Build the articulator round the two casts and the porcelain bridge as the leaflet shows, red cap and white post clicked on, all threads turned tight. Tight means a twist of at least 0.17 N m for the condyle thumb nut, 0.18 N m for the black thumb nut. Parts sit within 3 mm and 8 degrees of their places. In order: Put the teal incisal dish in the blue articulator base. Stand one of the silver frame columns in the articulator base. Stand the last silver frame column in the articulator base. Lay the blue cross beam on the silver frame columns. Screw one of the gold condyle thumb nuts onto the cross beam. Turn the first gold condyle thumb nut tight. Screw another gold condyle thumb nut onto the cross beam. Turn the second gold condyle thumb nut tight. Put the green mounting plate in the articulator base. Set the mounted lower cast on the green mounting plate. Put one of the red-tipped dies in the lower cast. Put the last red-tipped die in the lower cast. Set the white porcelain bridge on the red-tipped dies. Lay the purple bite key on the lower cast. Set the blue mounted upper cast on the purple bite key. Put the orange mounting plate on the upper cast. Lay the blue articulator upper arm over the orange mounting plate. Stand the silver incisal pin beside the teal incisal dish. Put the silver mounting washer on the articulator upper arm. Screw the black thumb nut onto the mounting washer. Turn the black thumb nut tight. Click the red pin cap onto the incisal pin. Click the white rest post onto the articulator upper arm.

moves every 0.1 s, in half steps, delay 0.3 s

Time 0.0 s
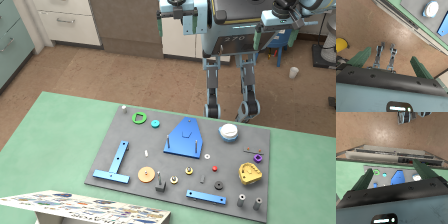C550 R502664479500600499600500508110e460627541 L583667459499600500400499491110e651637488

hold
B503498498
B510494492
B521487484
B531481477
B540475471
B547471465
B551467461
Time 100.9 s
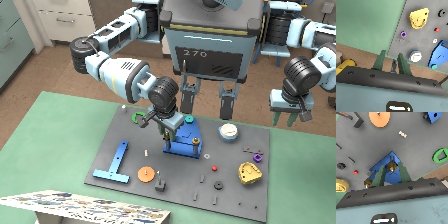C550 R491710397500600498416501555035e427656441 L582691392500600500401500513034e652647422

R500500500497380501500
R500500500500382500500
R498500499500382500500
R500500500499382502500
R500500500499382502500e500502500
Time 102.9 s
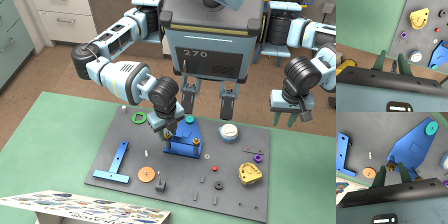C550 R491710397500600498584501554034e426662440 L582691392500600500401500513034e652647422

R500500500500500500500
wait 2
R500502500500550500500
R500502500500600500500
R500502500500616500500e500492500
R500502500501618498500
R500502500501620498500
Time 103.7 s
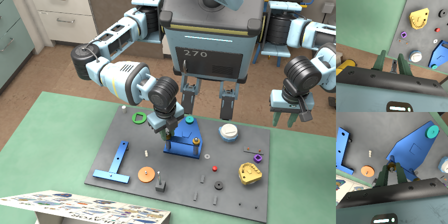C550 R491710397500600498588501548022e426662440 L582691392500600500401500513034e652647422

R500502500501620498500
R502502501501618498500
R502502501501620498500e499490502
R502502501501620498500
R503502499501620498500
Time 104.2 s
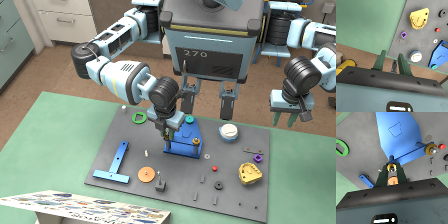C550 R490710397499600498583499444022e427661440 L582691392500600500401500513034e652647422

R503502499501620498500
R503502499499618497500
R503502499499618497500
R503502499501620498500e497492503
R503502499501622498500
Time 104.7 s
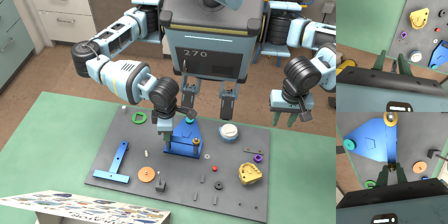C550 R490710397499600499486499401022e427659440 L582691392500600500401500513034e652647422

R501502498501620498500
R501502498501620498500
R501502498501620498500e497492503
R501502498501620498500
R501502498501620498500
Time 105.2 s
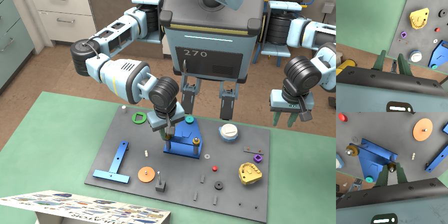C550 R490710397499600499405499469022e427658440 L582691392500600500401500513034e652647422

R501502498500618500500
R501502498500620500500
R501502498501622498500e499488502
R501502498501616498500
R499502497500588500500
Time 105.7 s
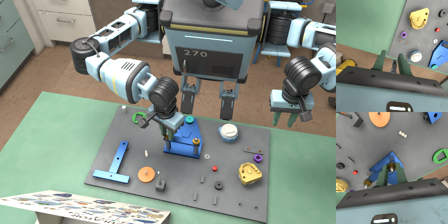C550 R491710397500600499430500571022e427656441 L582691392500600500401500513034e652647422

R501502498500556500513
R501502498500526500500
hold
hold
R499498502500492500500
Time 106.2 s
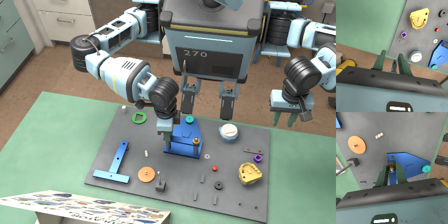C550 R491710397500600499511501599023e427654441 L582691392500600500401500513034e652647422

R499498502500450500500
R498498499498406499500
R499500497498386499500
R500500500499382502500e500504500
R501500503499382502500
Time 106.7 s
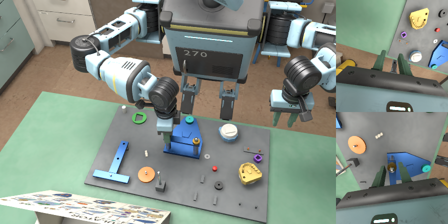C550 R491710397500600499499501600035e427654441 L582691392500600500401500513034e652647422

R500500500499380502500
R500502500500380500500
R501498498500380500500
R500500500499380502500e497502501
R500500500497380501500
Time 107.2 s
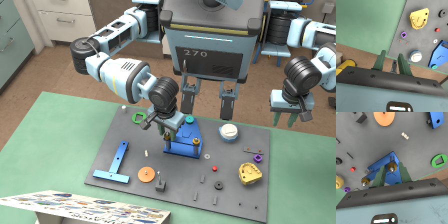C550 R491710397500600499411500545035e427656441 L582691392500600500401500513034e652647422

R500500500500380500500
R500500500500380500500
R500500500500380500500
R500500500499380502500e500500500
R500500500497380501500
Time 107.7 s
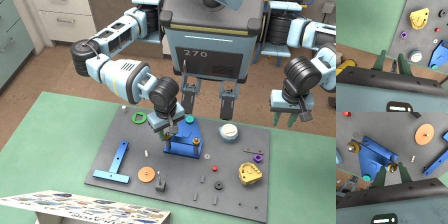C550 R491710397499600499420499440035e427658440 L582691392500600500401500513034e652647422

R500500500500380500500
R500502500500382500500
R500500500500382500500
R500500500499380502500e500500500
R500500500499380502500
